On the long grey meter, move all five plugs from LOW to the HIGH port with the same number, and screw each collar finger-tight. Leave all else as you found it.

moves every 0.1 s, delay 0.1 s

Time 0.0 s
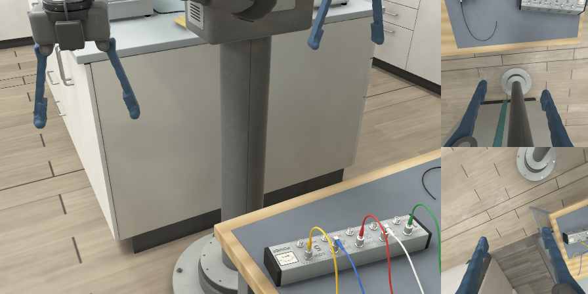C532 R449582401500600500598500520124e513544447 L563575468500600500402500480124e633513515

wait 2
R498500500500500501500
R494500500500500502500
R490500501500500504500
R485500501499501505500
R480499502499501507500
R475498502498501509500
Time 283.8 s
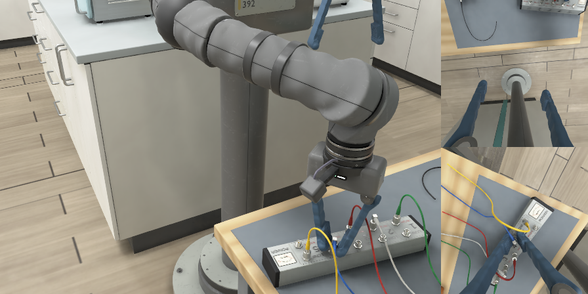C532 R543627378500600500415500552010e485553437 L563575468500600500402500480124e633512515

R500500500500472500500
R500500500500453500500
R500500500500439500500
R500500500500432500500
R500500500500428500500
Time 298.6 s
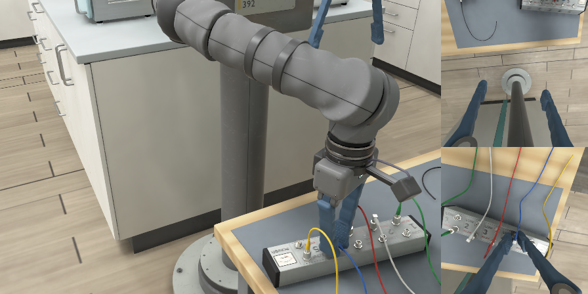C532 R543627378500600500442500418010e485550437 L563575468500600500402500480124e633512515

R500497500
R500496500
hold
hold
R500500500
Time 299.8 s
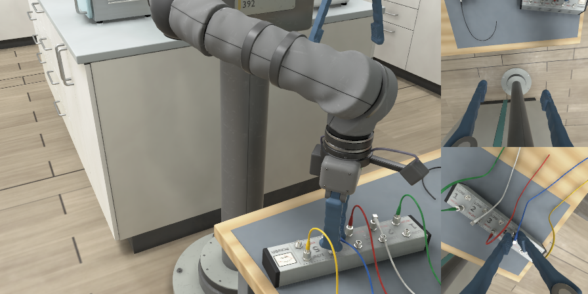C532 R542625379500600500458500409010e483548437 L563575468500600500402500480124e633512515

R495502517501498500500
R496502511
R498502506
hold
hold
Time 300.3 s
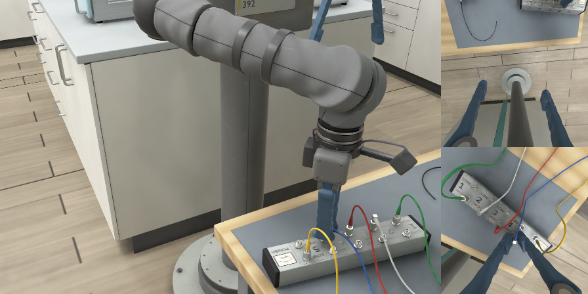C532 R541625385500600500460500408010e476548436 L563575468500600500402500480124e633512515

hold
R501502500
R501504500
R501505500
R501505500
R500504500
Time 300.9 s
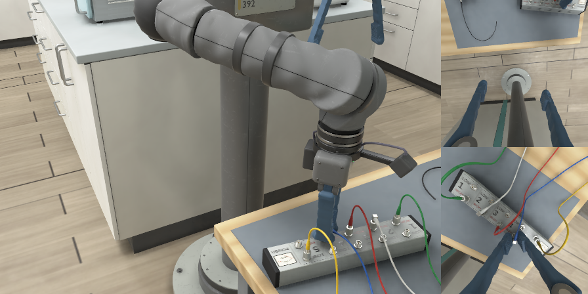C532 R541627385500600500460500408010e476548436 L563575468500600500402500480124e633512515

R500503500499501500500
R500502500499505500500
R500501500500512500500
R500502500500527500500
R500502500500542500500
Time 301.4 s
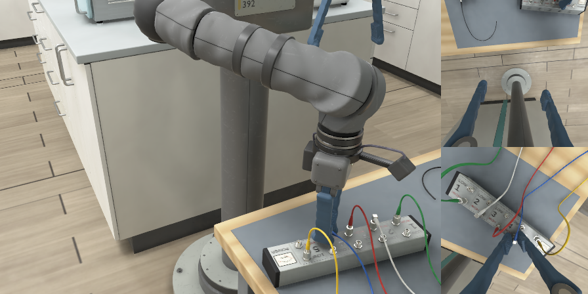C532 R541627385500600500454500411010e476549436 L563575468500600500402500480124e633512515

R500502500500557500500
R500502500500566500500
R500502500500569500500
R500502500500569500500
R501502500500564500500
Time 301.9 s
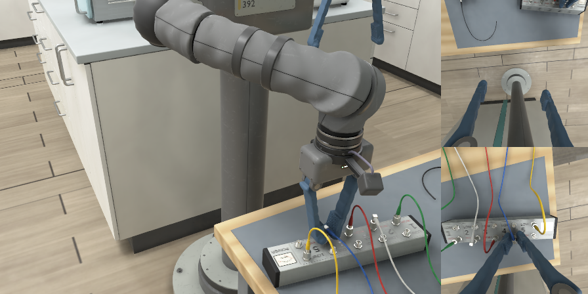C532 R541627385500600500405500469010e476551436 L563575468500600500402500480124e633512515

R501502500500558500500
R501502500500549500500
R501502500500540500500
R501501500500531500500
R501501500500524500500
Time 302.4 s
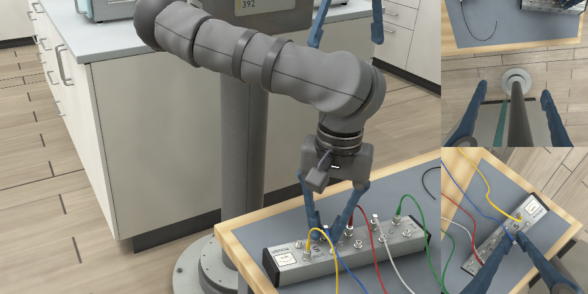C532 R541627385500600500408500538010e476553436 L563575468500600500402500480124e633512515

R501501500500516500500
hold
hold
hold
hold
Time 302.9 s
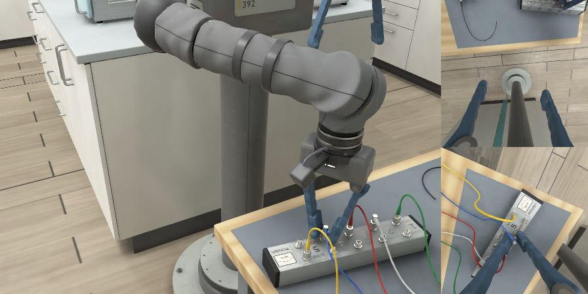C532 R541627385500600500416500554010e476553436 L563575468500600500402500480124e633512515

R500500500
hold
hold
hold
R500500500500500500510
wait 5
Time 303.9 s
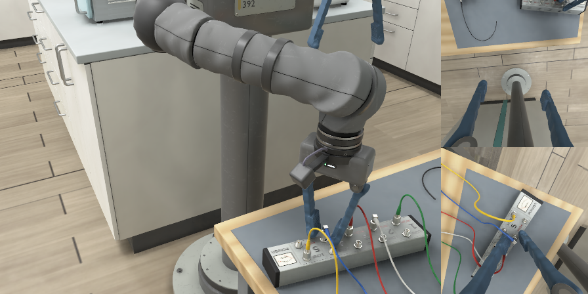C532 R541627385500600500416500554020e476553436 L563575468500600500402500480124e633512515

R500500500500499500500
R500500500500485500500
R500500500500466500500
R500499500500447500500
R500500500500435500500
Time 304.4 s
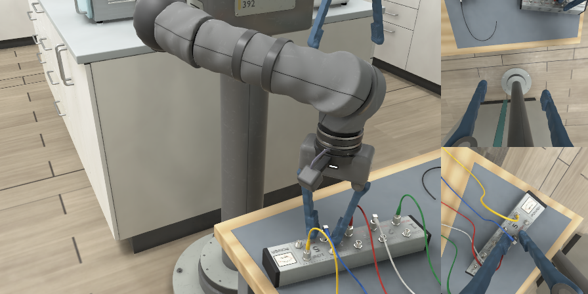C532 R541627385500600500404500529020e476552436 L563575468500600500402500480124e633512515

R501500500500428500500
R501500500500426500500
R500499500500425500500
R500500500500426500500
R500500500500435500500
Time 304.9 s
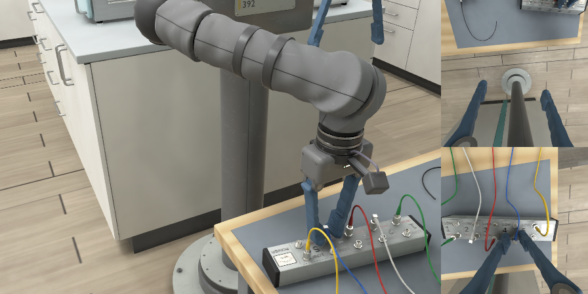C532 R541627385500600500422500437020e476549436 L563575468500600500402500480124e633512515

R500500500500449500480
R500500500500468500500
R500500500500483500500
hold
hold
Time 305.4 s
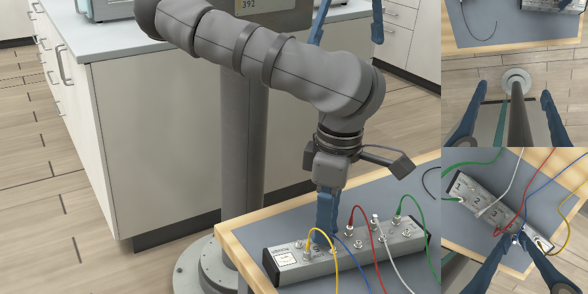C532 R541627385500600500459500409011e476548436 L563575468500600500402500480124e633512515

hold
R500500500500501500500
R500500500500516500500
R500500500500535500500
R500500500500554500500
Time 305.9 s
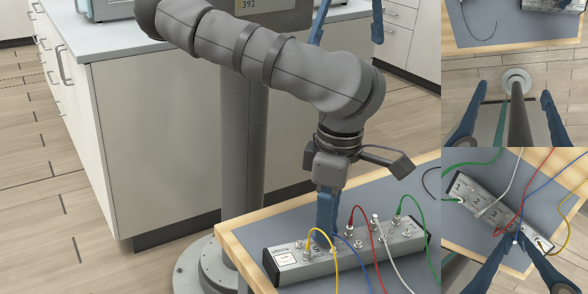C532 R541627385500600500453500412010e476548436 L563575468500600500402500480124e633512515

R500500500500565500500
R500500500500571500500
R500500500500574500500
R500500500500575500500
R500500500500575499500
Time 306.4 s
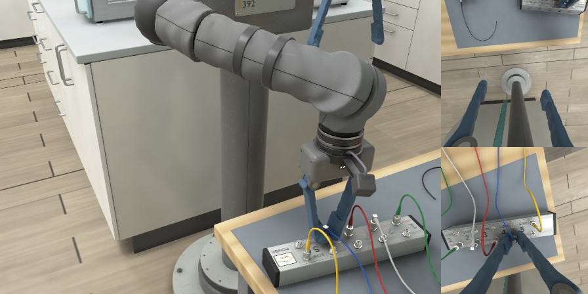C532 R541627385499600500400499490010e476550436 L563575468500600500402500480124e633512515

R500500500500565499500
R500500500500551500510
R500500500500532500500
hold
hold
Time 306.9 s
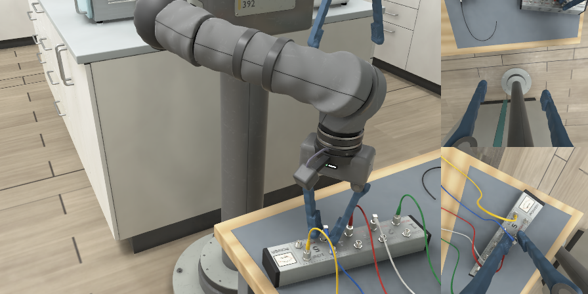C532 R541627385500600500414500552020e476552436 L563575468500600500402500480124e633512515

R500500500500501500500
R500500500500485500500
R500500500500466500500
R500500500500446500500
R500500500500434500500e500497500
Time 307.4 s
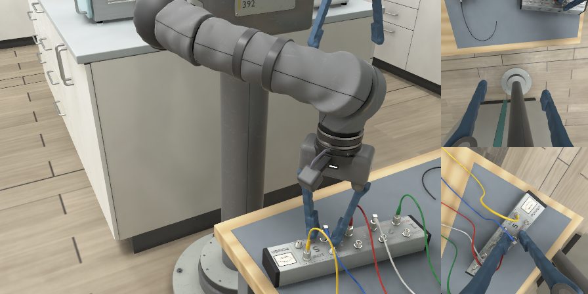C532 R541627385500600500405500530020e476551436 L563575468500600500402500480124e633512515

R501499500500428500500
R500500500500426500500
R500500500500425500500
R500500500500426500500
R500500500500436500500
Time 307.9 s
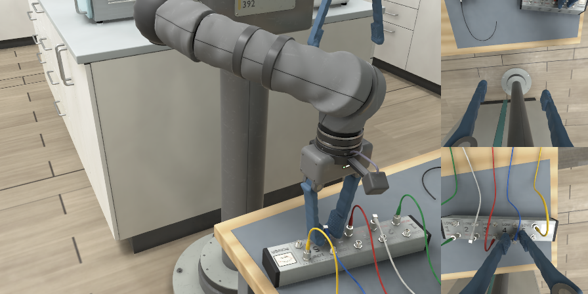C532 R541627385500600500423500437020e476549436 L563575468500600500402500480124e633512515

R500499500500449500480
R500500500500467500500
R500500500
hold
hold
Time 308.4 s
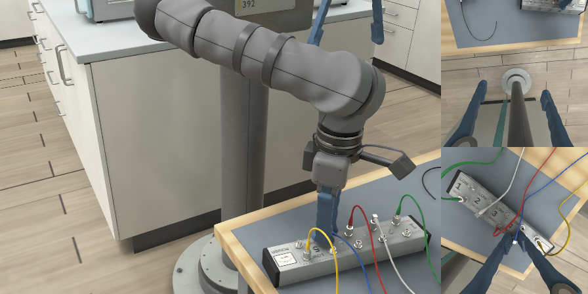C532 R541627385500600500459500409010e476548436 L563575468500600500402500480124e633512515

hold
R500500500500501500500
R500500500500516500500
R500500500500535500500
R500500500500554500500
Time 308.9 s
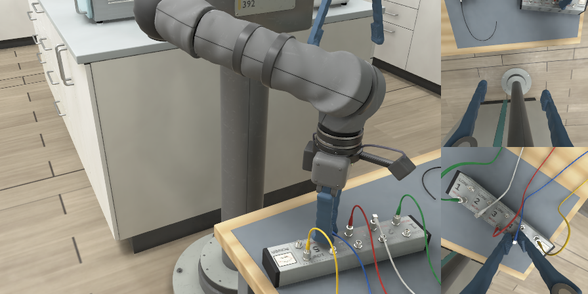C532 R541627385500600500448500414010e476548436 L563575468500600500402500480124e633512515

R500500500500566500500
R500500500500571500500
R500500500500574500500
R500500500500575500500
R500500500500574500500
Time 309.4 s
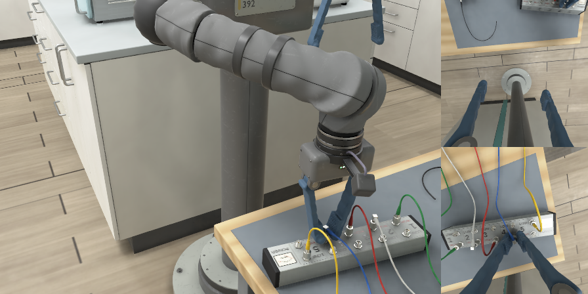C532 R541627385500600500402500480010e476550436 L563575468500600500402500480124e633512515

R500500500500564500500
R500500500500551500510
R500500500500533499500
hold
hold
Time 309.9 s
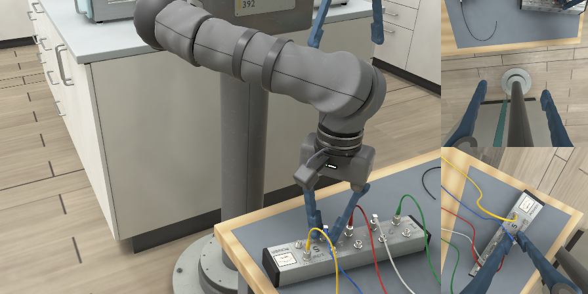C532 R541627385500600500414500552010e476552436 L563575468500600500402500480124e633512515

R500500500500502500500
hold
R500500500500499500500
R500500500500484500500
R500500500500465500500
R500500500500446500500
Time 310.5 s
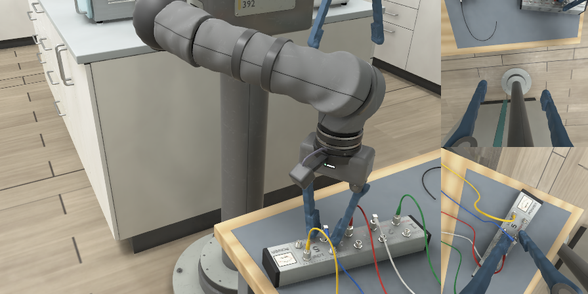C532 R541627385500600500413500549020e475552436 L563575468500600500402500480124e633512515

R501500500500434500500
R500500500500428500500
R500500500500426500500
R500500500500425500500
R500500500500426500500
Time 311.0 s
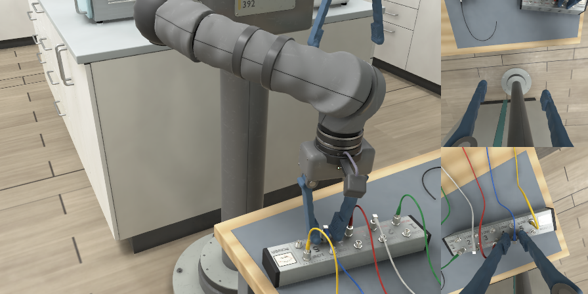C532 R541627385500600500404500472020e476550436 L563575468500600500402500480124e633512515

R500499500500436500500
R500500500500449500480
R500500500500468500500
R500500500500483500500
hold
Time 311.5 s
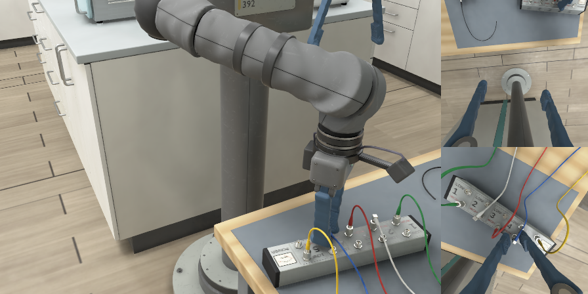C532 R541627385500600500456500410020e477548436 L563575468500600500402500480124e633512515

hold
hold
hold
hold
R500500500500519500500
